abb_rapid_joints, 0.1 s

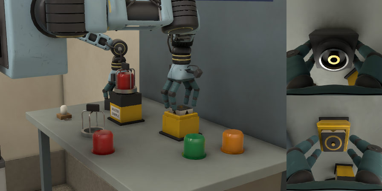R joints 91 10 -108 68 -82 73 52, 533 -24 108, 0 1 -100, -100 -9 0, 66, tips 19 -42 131, 19 41 131, -19 41 131, -19 -41 131. L joints 78 56 -102 76 -91 67 -40, 516 373 30, 0 0 -100, 48 -88 0, 79, tips 19 47 131, 19 -48 131, -19 -48 131, -19 47 131. Torso joints 778. Base. Camera -270 -1104 453, 51 83 -23, 85 -52 0
T_ROB_R: MoveAbsJ [90.7,9.8,-108.0,67.8,-82.5,73.2,51.5], vmax, fine, tool0;
T_ROB_R: g_MoveTo 66.4;
T_ROB_R: Set_thumb [18.6,-41.7,130.7];
T_ROB_R: Set_index [18.6,40.9,131.3];
T_ROB_R: Set_middle [-18.6,40.7,131.4];
T_ROB_R: Set_ring [-18.6,-40.8,131.3];
T_ROB_L: MoveAbsJ [77.9,55.5,-102.3,75.7,-91.4,66.7,-39.8], vmax, fine, tool0;
T_ROB_L: g_MoveTo 78.9;
T_ROB_L: Set_thumb [18.6,46.6,130.7];
T_ROB_L: Set_index [18.6,-48.4,130.9];
T_ROB_L: Set_middle [-18.6,-48.0,131.0];
T_ROB_L: Set_ring [-18.6,47.2,131.2];
Set_torso [778.2];
Set_base [0.0,0.0,0.0];

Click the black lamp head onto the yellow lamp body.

T_ROB_R: MoveAbsJ [95.4,14.1,-106.8,78.4,-81.7,75.6,57.2], vmax, fine, tool0;
T_ROB_R: g_MoveTo 69.0;
T_ROB_R: Set_thumb [18.6,-43.4,130.7];
T_ROB_R: Set_index [18.6,42.7,131.3];
T_ROB_R: Set_middle [-18.6,42.5,131.3];
T_ROB_R: Set_ring [-18.6,-42.3,131.3];
T_ROB_L: MoveAbsJ [78.3,55.9,-102.2,76.4,-91.5,67.1,-39.5], vmax, fine, tool0;
T_ROB_L: g_MoveTo 63.9;
T_ROB_L: Set_thumb [18.6,-2.5,116.9];
T_ROB_L: Set_index [18.6,21.6,97.9];
T_ROB_L: Set_middle [-18.6,22.0,98.0];
T_ROB_L: Set_ring [-18.6,-21.0,100.1];
Set_base [-0.1,0.0,0.0];
